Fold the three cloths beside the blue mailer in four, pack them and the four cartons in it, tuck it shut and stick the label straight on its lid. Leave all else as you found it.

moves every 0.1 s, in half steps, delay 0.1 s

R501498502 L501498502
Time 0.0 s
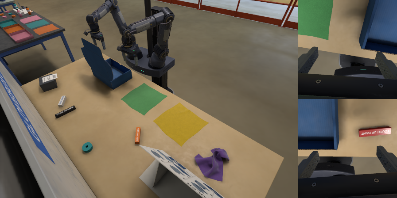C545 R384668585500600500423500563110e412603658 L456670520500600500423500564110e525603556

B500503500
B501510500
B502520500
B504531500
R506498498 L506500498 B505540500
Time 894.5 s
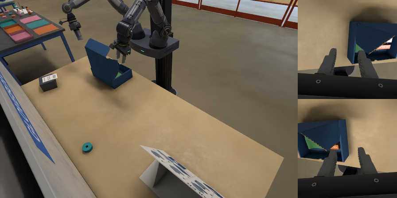C545 R351645577519594473428532561040e400568639 L445645490472594517433468567041e497563545

R510496511485476520500 L512496511481524513500
R513498508483480520500 L507498515479520513500
R518502505482482523500 L502502520475518514500
R525504498481484525500 L494504527474516517500
R529506493481486525500 L490506528474514517500
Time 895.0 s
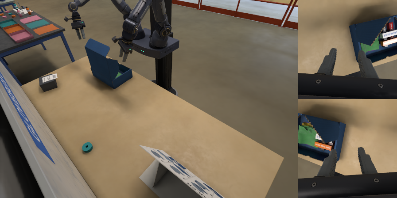C545 R354645579508592463411523539040e405562649 L447645494462592505454477586041e508557550

R534508487482486523500 L487508532474514517500
R535510484482486523500 L484508535476514516500
R535508486483488520500 L484508535477512514500
R535508486485490518500 L484508535481510513500
R532508488487490517500 L485508530483508512500
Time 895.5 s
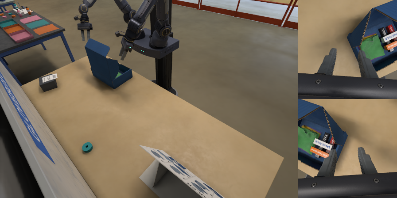C545 R363648575493584446403507523040e412558658 L442648503447584489470494595041e519554556

R526508489490490514500 L487508525486508509500
R521504493493494511500 L490504520490506508500
R517502494494496508500 L493502517492506507500
R513502496496496506500 L497502511493504504500
R508502498497498503500 L500502506
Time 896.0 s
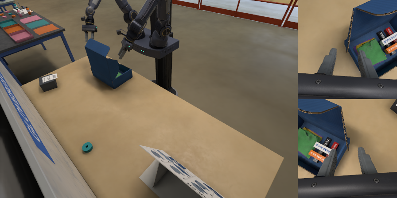C545 R369650572488579439401497516040e412558661 L439650509440578484476502597041e522554555

R504502501498498501500
hold
hold
L501498502
R499498498 L500498500 B499500500
R499498496 L499498496 B498499500
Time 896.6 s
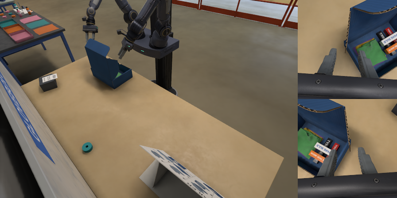C545 R370650572488578438401497515040e412558661 L439650509440578483476503597041e522554556

R498498494 L498498494 B496499500
R496498493 L496498493 B494499500
R494498489 L494498489 B492499500
R491498486 L491498486 B491498500
R489498485 L489500485 B490498500
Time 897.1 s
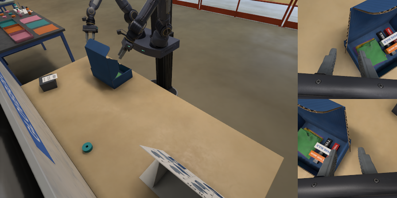C545 R370650572488578438401497515040e412559661 L439650509440578483476503597041e522555557

R488500483 L488500483 B489497500
R489498480 L489496480 B488497500
R486498477 L486498477 B487497500
R486498477 L486498477 B486497500
R484498476 L486498477 B485497500
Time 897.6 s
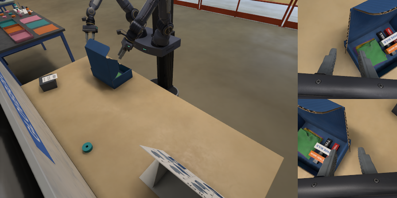C545 R369650572488578438401497515040e413561662 L439650509440578483476503597041e521556560

R484498476 L483498474e473508488 B484497500
R486498475 L483498474498500501500e473508488 B484497500
R483498474 L483500474e477510487 B484496500
R483498474 L483498474e479510486 B484496500
R484498476 L484498476e479510486 B484496500
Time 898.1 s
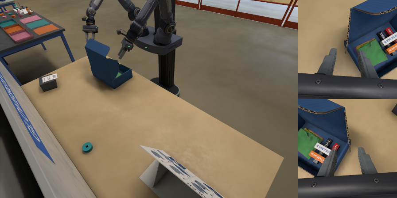C545 R369650572488578438401497515040e415563663 L439650509440578483476503597041e520559564

R486498475 L486498477e479510486 B485497500
R486498475 L486498475e479512486 B485497500
R486498477 L486498477e481512487 B486497500
R487500479 L487498479e481512487 B487497500
R488498483 L488498483e484510489 B488498499
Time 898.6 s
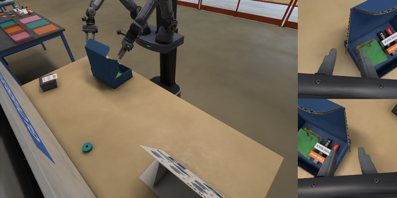C545 R370650572488578439401497515040e417566664 L439650509440578483477503597041e519561567

R491498484 L491500484e484510489 B489498499
R491498486 L493498485e486508490 B491498500
R492498488 L494496487e489508491 B492498501
R494500489 L492500490e489508493 B494498500
R498498494 L496500495e492506494 B495499500
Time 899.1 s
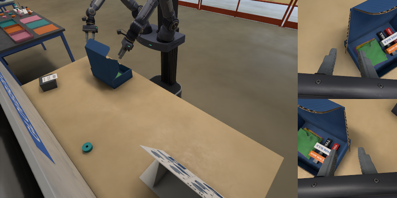C545 R370650572488578439401497515040e418568665 L439650509440578483476503597041e519563569

R497498497 L497498497e494504496
Le495504497 B498500500
hold
hold
hold
